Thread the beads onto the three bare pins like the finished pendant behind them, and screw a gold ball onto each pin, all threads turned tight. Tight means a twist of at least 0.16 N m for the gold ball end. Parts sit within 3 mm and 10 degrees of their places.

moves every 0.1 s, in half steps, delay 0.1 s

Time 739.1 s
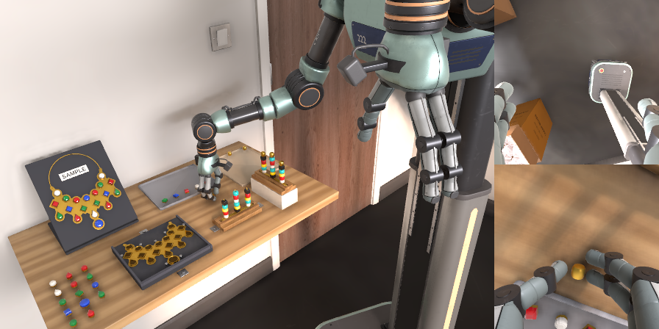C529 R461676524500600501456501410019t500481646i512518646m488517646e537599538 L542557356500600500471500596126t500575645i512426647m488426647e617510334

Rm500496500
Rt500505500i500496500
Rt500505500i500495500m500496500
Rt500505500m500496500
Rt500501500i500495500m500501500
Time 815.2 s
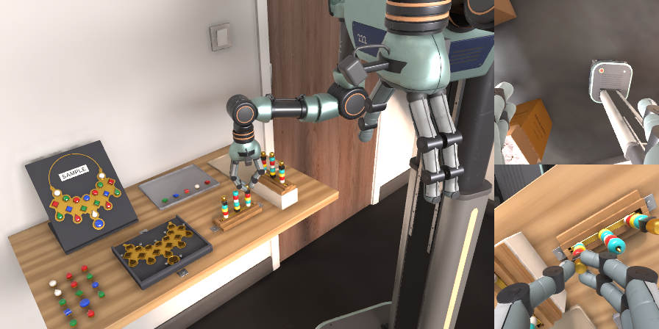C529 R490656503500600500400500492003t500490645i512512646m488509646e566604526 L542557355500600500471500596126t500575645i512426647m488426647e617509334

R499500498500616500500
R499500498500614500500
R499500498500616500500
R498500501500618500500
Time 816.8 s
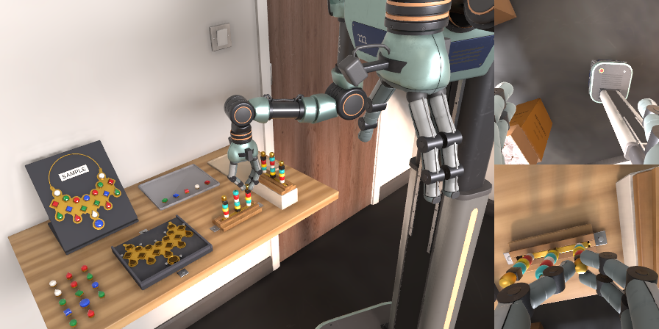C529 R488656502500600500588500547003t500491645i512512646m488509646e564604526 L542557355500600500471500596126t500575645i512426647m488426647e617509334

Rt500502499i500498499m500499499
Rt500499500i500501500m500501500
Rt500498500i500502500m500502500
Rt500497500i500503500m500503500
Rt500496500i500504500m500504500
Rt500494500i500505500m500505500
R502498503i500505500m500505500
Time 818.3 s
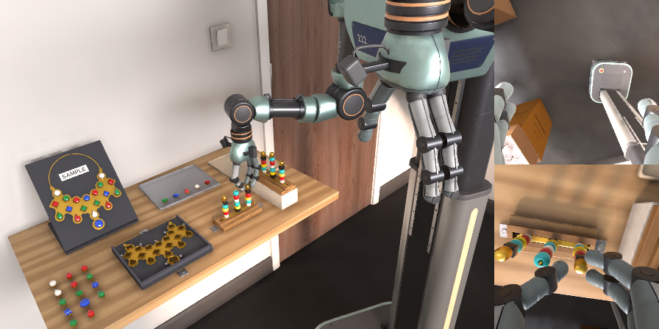C529 R489655502500600500555500583017t500483645i512517646m488517646e565604525 L542557355500600500471500596126t500575645i512426647m488426647e617509334

R504498502500392500500
R504500502500390500500
R504500502500392500500
R504498502500394500500
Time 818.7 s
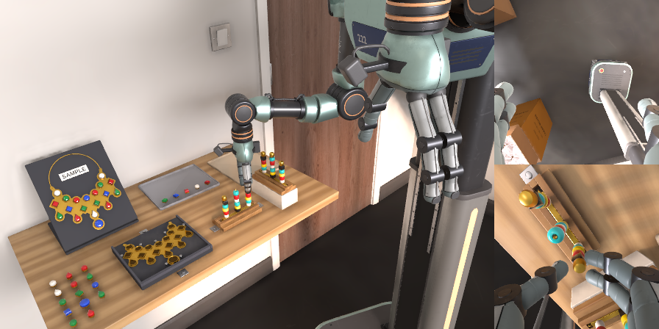C529 R489655502500600500480500598017t500483645i512517646m488517646e565604525 L542557355500600500471500596126t500575645i512426647m488426647e617509334

R504498505499392498500
R504500505499390498500
R502502506500392500500
R502504506500392500500
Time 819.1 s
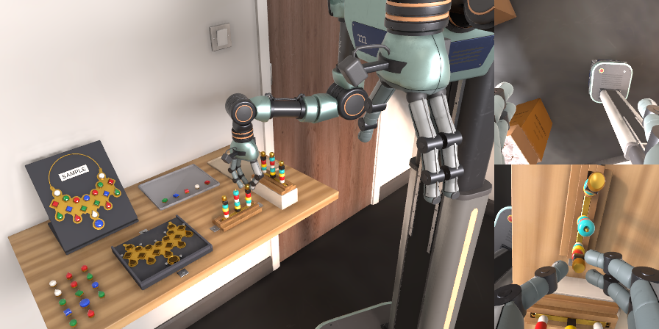C529 R490655502500600500417500555017t500483645i512517646m488517646e565604525 L542557355500600500471500596126t500575645i512426647m488426647e617509334

R502502503500400500500
R502500503500436500500
hold
hold
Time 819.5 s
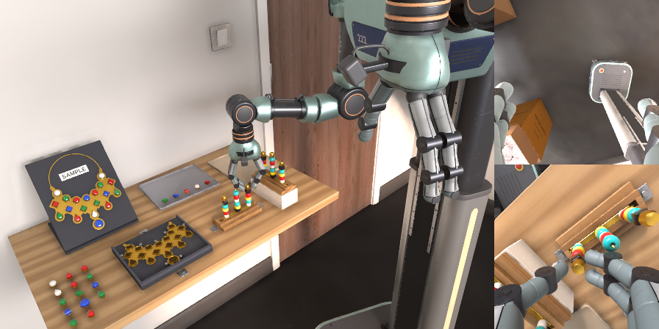C529 R490656502500600501400500492017t500483645i512517646m488517646e566604525 L542557355500600500471500596126t500575645i512426647m488426647e617509334

hold
Rt500505500i500496500m500496500
hold
Rt500505500i500496500
Rt500505500i500496500m500496500
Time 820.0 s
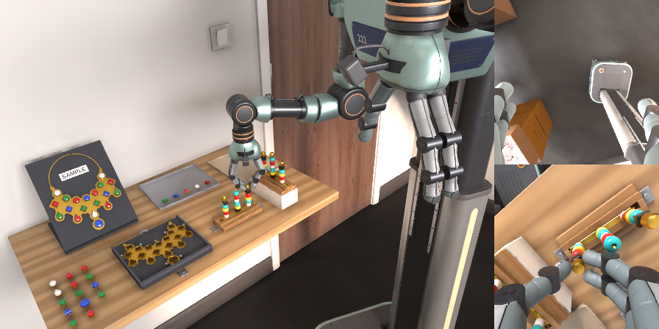C529 R490656503500600501400500491010t500486645i512514646m488514646e566604526 L542557355500600500471500596126t500575645i512426647m488426647e617509334

Rt500505500i500496500m500496500
Rt500499500i500496500m500496500
Ri500495500m500501500
Rt500505498i500498499m500498499
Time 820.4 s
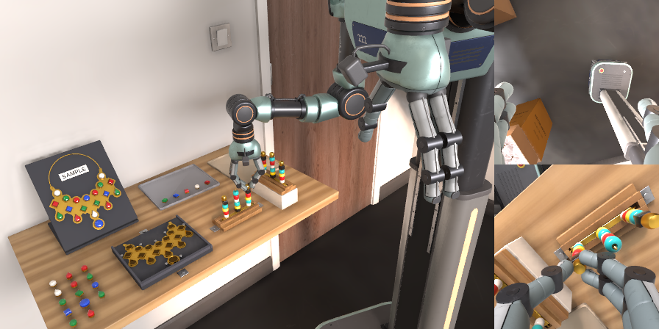C529 R490656503500600501400500491007t500487646i512510647m488512647e566604526 L542557355500600500471500596126t500575645i512426647m488426647e617509334

Rt500512496i500496498m500495498
Rt500513495m500493497
R501500502498522501500t500510496i500495498
R500500500498564501500m500492497
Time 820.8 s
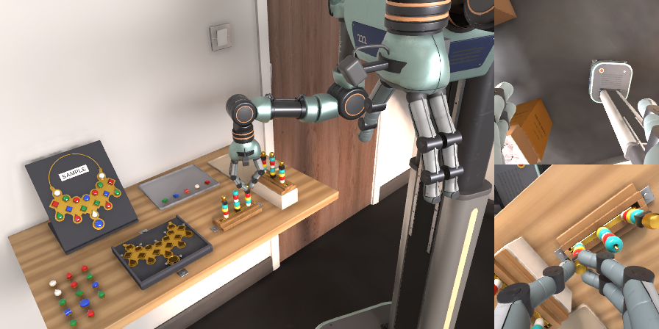C529 R490656503500600500400500493004t500490645i512510646m488512647e566604526 L542557355500600500471500596126t500575645i512426647m488426647e617509334

R500502500500594500500i500494497m500491497
R500502500500608500500t500509496
R500502500500606500500t500510496
R500502500500608500500t500512495i500493497
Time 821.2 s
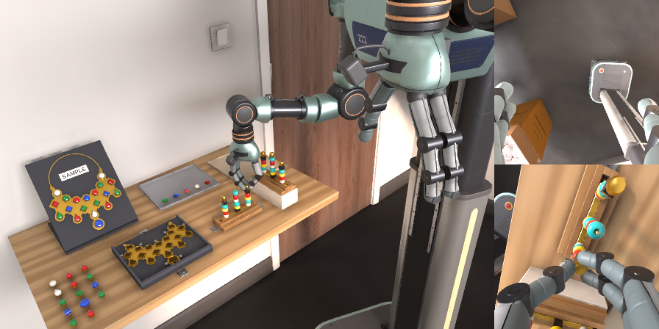C529 R490656502500600500417500556003t500490645i512509646m488512646e566604525 L542557355500600500471500596126t500575645i512426647m488426647e617509334

R500500500500608500500t500513494i500492497m500490496
R498500501500608500500t500512494
R498500501500608500500
R500500503500608500500
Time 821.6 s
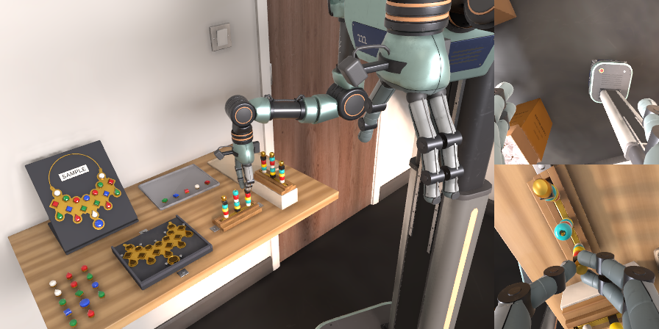C529 R489656502500600500481500598002t500491645i512509646m488512646e565604525 L542557355500600500471500596126t500575645i512426647m488426647e617509334

R500500503500608500500
R498500504500610500500
R499500506498606501500
R499500506498610501500
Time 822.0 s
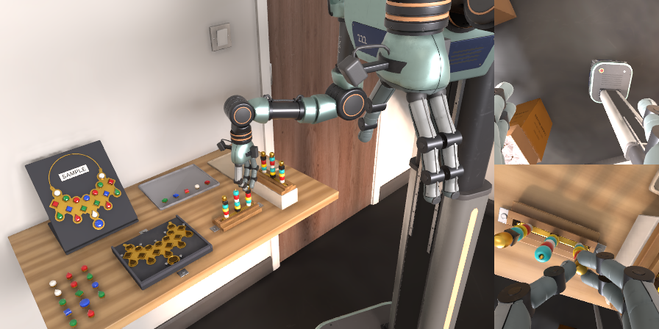C529 R489656502500600500556500583002t500491645i512509646m488512646e564604525 L542557355500600500471500596126t500575645i512426647m488426647e617509334

R501500504500584500500
R500500503500544500500
hold
hold
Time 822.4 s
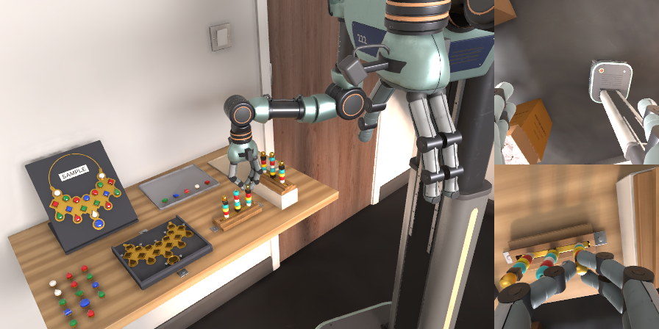C529 R489656502500600500588500548002t500491645i512509646m488512646e564604525 L542557355500600500471500596126t500575645i512426647m488426647e617509334

R501500502500500500500t500509496i500494498m500493497
R501498502t500503499i500498499m500497499
Rt500499500i500501500m500501500
R500494503t500498500i500502500m500502500
R501476504500494500500t500497500i500503500m500503500
R500460510500484500500t500496500i500505500m500504500
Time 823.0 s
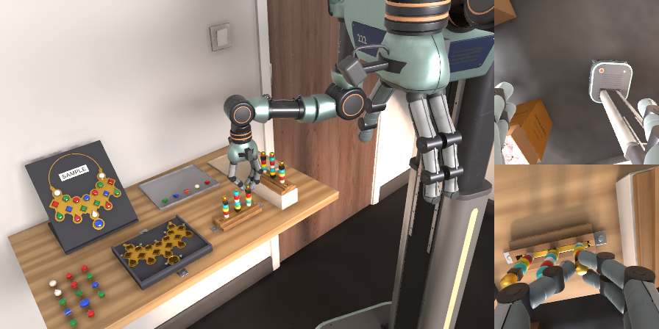C529 R489656502500600500588500548005t500490645i512510646m488514647e564604525 L542557355500600500471500596126t500575645i512426647m488426647e617509334

R494464535500454500500t500494500i500505500
R486478564500424500500m500501500
R479496584500406500500
R478512593500402500500i500501501
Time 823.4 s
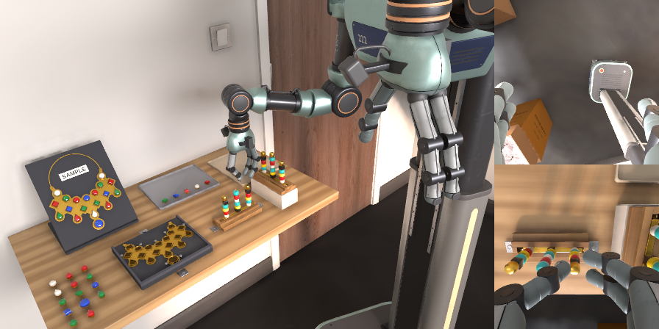C529 R487649508500600500569500572015t500484645i512515646m488517647e561604534 L542557355500600500471500596126t500575645i512426647m488426647e617509334

R480520592499404498500t500499500
R480518589500404500500
R482518588498404501500
R486518589498402501500
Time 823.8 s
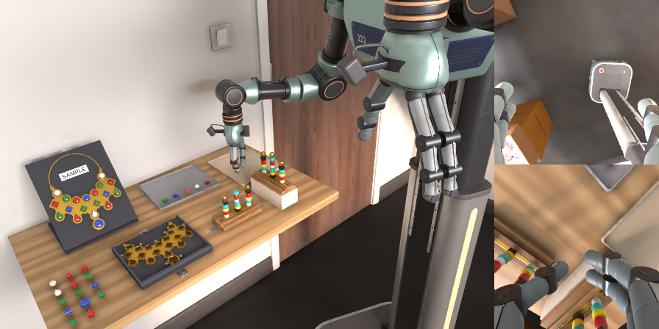C529 R482653527500600500506500600017t500483645i512516647m488517647e556598556 L542556356500600500471500596126t500575645i512426647m488426647e617509334

R489518590500404500500
R494518591500404500500
R498520592500402500500
R502518590500404500500
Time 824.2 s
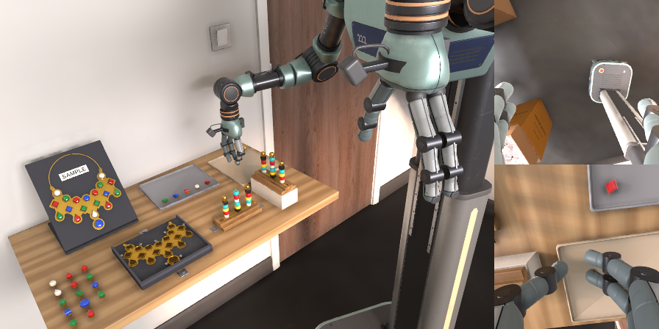C529 R479657546500600500439500580017t500482645i512516647m488517647e554588572 L542557356500600500471500596126t500575645i512426647m488426647e617509334

R504518590500402500500
R509518589498402501500
R510518591498402501500
R513518591500402500500
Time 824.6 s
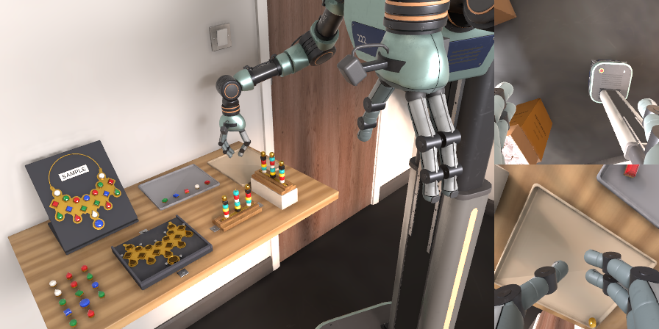C529 R480661567500600500401500513017t500482645i512516647m488517647e553576585 L542557356500600500471500596126t500575645i512426647m488426647e617509334

R516518589501404502500
R517516583501408502500
R517516583500408500500
R517516581500410500500
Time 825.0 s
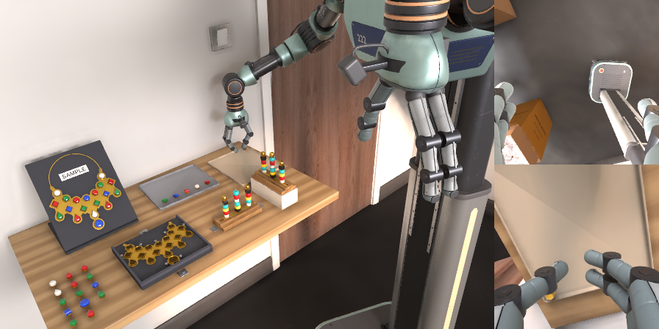C529 R482665584500600500411500454017t500482645i512516647m488517647e553570589 L542556356500600500471500596126t500575645i512426647m488426647e617509334

R518516575500416500500
R517514568500424500500
R511508547501446502500
R508504527501470502500
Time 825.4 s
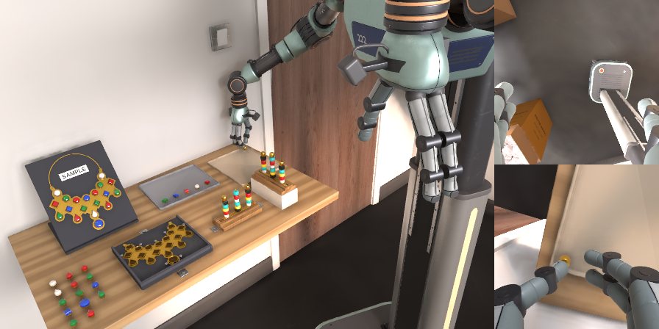C529 R485669600500600500452500412017t500482645i512516647m488517647e552568591 L542557356500600500471500596126t500575645i512426647m488426647e617509334

R505500509500488500500
hold
R502498499
hold
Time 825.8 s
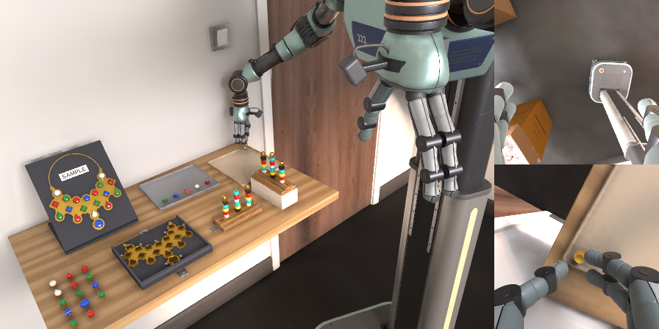C529 R486669603500600500465500406017t500482645i512516647m488517647e552568591 L542557356500600500471500596126t500575645i512426647m488426647e617509334

hold
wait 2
R503498498
hold
hold
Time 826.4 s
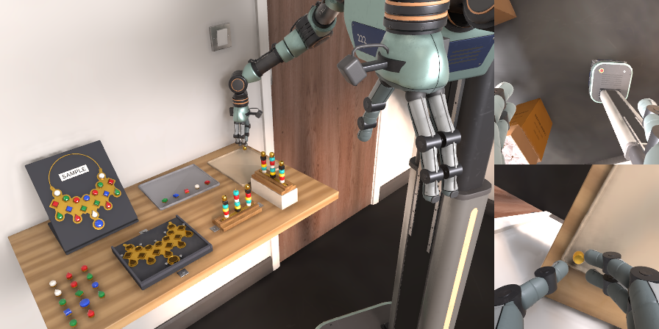C529 R486669603500600500465500406017t500482645i512516647m488517647e552568591 L542557356500600500471500596126t500575645i512426647m488426647e617509334

R501508502
R503518500
R504520499
R503514498
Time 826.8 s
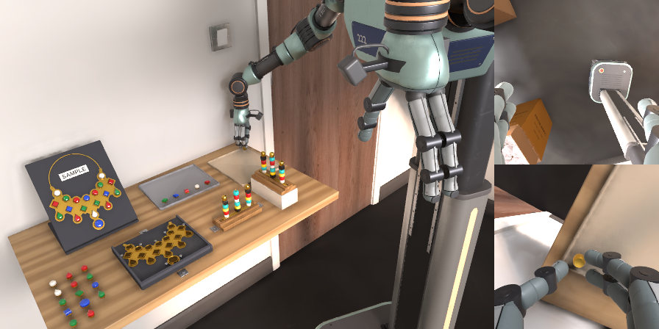C529 R486672603500600500465500406017t500482645i512516647m488517647e552571589 L542557356500600500471500596126t500575645i512426647m488426647e617509334

R501506494
R498500491
R497498490
R497498487
